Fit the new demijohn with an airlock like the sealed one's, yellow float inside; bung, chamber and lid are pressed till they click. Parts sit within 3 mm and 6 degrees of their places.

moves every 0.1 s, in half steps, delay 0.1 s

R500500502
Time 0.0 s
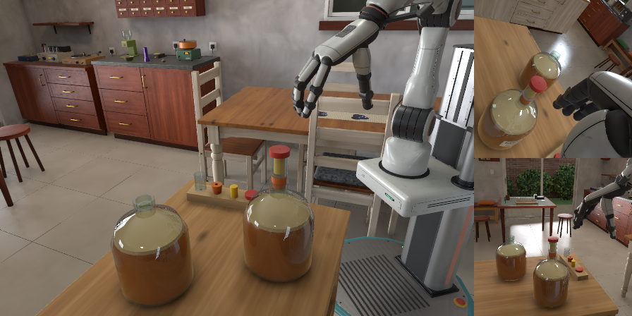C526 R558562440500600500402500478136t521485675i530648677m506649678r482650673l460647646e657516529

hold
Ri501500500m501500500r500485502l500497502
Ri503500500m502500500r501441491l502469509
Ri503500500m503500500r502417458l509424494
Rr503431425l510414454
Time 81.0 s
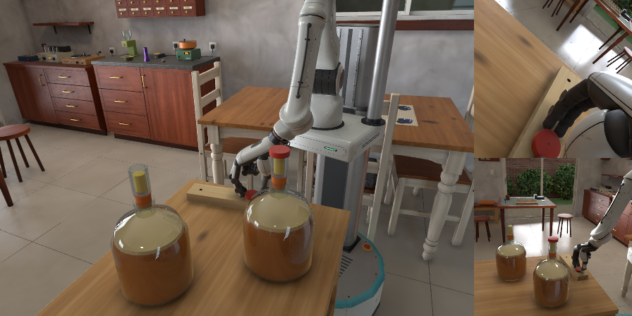C526 R508645483500600500404500529041t521536676i533599678m509598678r486557591l470556582e564492524

Ri500495499m500496499r500500496
Rr500501496l501501497
Rr500501496l500501497
hold
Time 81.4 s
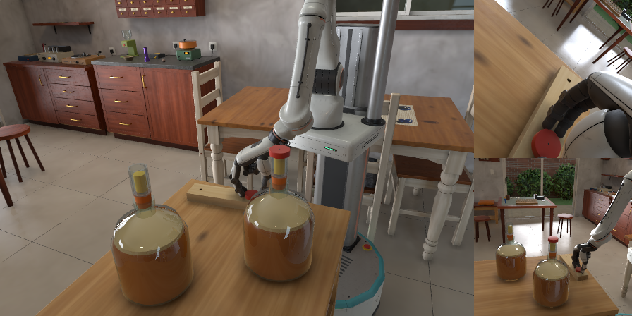C526 R508645483500600500404500529040t521536677i534598678m509598678r486557586l470557578e564492524

R500492503r499501496l500501497
R500478503
R497460497t501507499r499501497l500501497
R491442489500496500500
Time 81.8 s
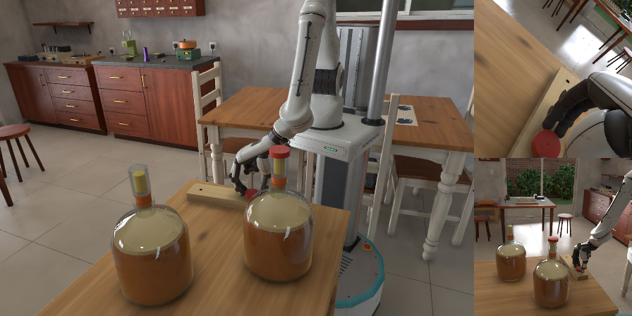C526 R508643483500600500404500529040t521536677i534597678m509597677r486558582l470558574e565491526

R483428477499490501500r500502499l500501499
R474420469500486503500
R467416459500482503500
R463416452500478503500t501507498r500502499
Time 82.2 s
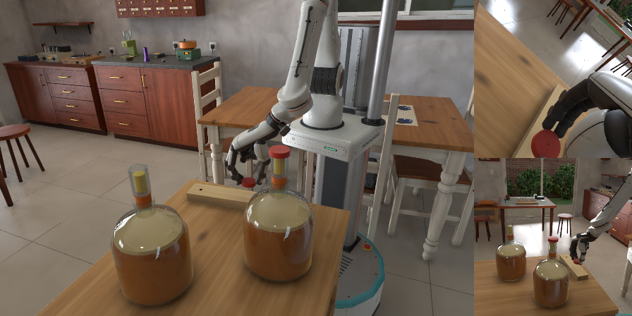C526 R505629478499600500403499523040t521536677i534597678m509597677r486560580l469559572e569487536

R460418449499476504500
R459420448497474506500
R459424448497472506500
R456426445497470506500
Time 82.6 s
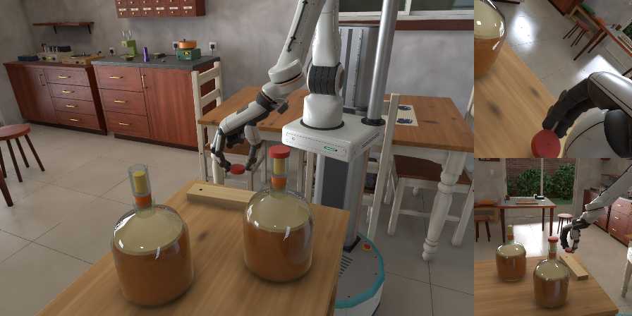C526 R496611467496600499400497505040t522536676i534597678m509597677r486561579l469560572e572485543

R454428444497468506500
R453428442497468506500
R453430442496468507500
R453432439496468507500
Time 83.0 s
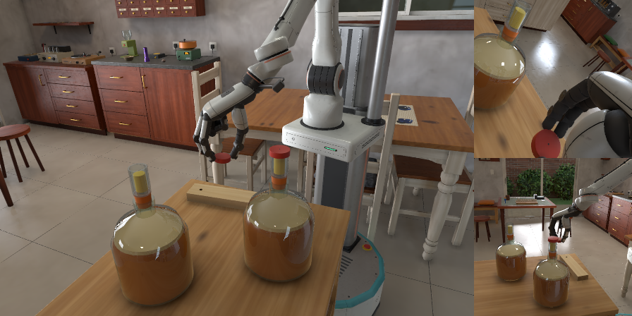C526 R486595454494600497402493482040t522536676i534597678m509597677r486561579l469560572e571485544

R452438438496470507500
R449440435496470507500
R447442437497470506500
R446444432497470506500
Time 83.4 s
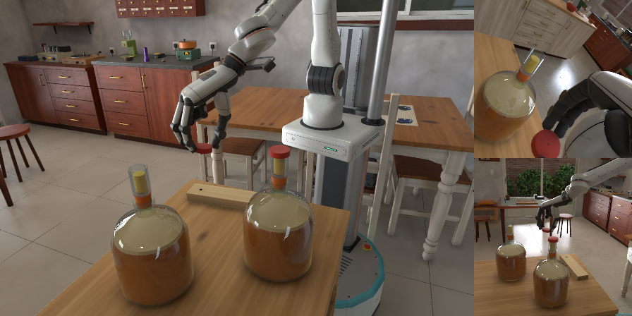C526 R475582440490599494409489459040t522536676i534597678m509597677r486561579l469560572e567486540

R444452431496474507500
R444460431494476506500
R447468434496478504500
R449478438496482504500
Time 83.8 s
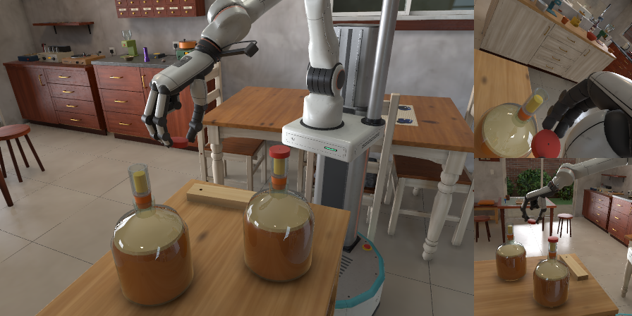C526 R463571425488599491420486441040t522536676i534597678m509597677r486561579l469560572e558490532

R453490439497488503500
R456500445496492501500
R464508454496494501500
R473512468
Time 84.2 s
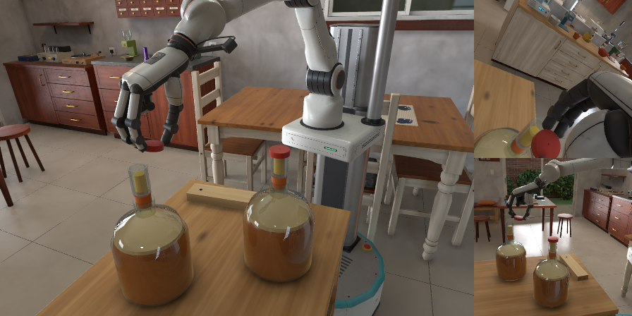C526 R452568411488599490427484433040t522536676i534597678m509597677r486561579l469560572e548498522

R484510482
hold
hold
R503498503
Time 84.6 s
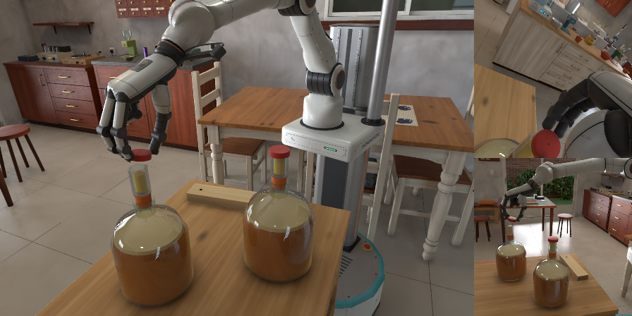C526 R448570406488599489428483432040t522536676i534597678m509597677r486561579l469560572e544502517

hold
hold
R501506496499500501500
R500514489
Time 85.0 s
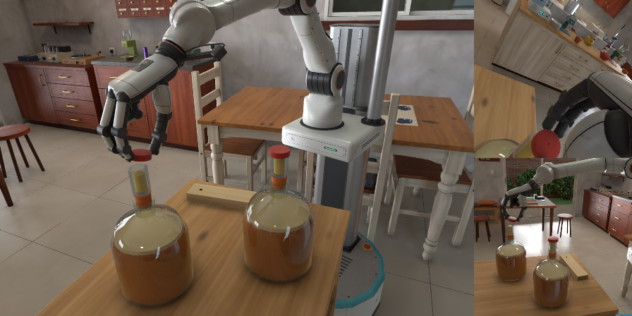C526 R448570406488599488428483433040t522536676i534597678m509597677r486561579l469560572e545502518

R500516489
R496510493
R496504499
R496502499
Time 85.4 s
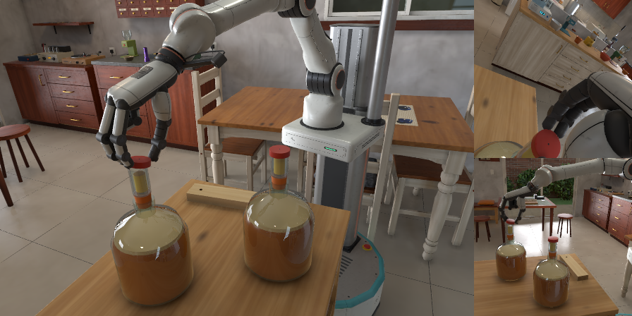C526 R448573404487598488428482433040t522536676i534597678m509597677r486561579l469560572e544504516

R496500499503500497500
R494500497506500494500
R493502496508500491500
R494504497511500489500
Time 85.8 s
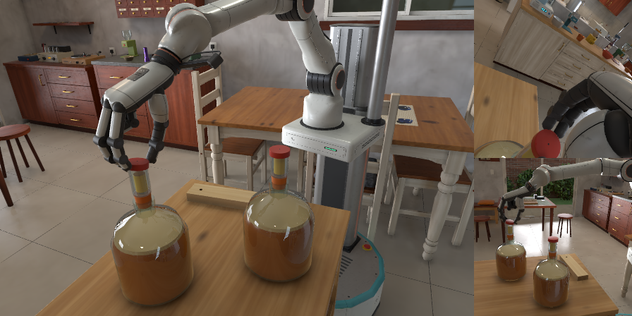C526 R447574403489599490428485432040t522536676i534597678m509597677r486561579l469560572e542506514

R496506499513500487500t502507499i499497500m500498500
R497508500510500487500
R500504500506500491500
hold
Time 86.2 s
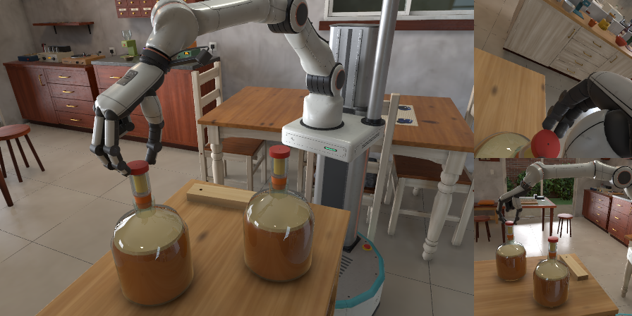C526 R446576403498600498427498432040t522536676i534598678m509597678r486561579l469560572e536514508

hold
hold
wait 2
R501498504
hold
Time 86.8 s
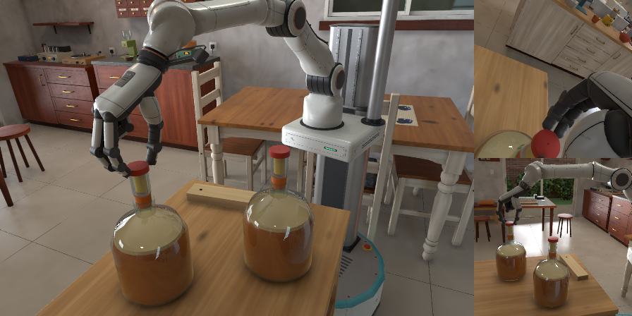C526 R446576402500600499427499432040t523536676i534598678m509597678r486561579l469560572e536516507

hold
hold
R501496501t500503499i500498499m500499499
Rt499500500i500500501m500499500
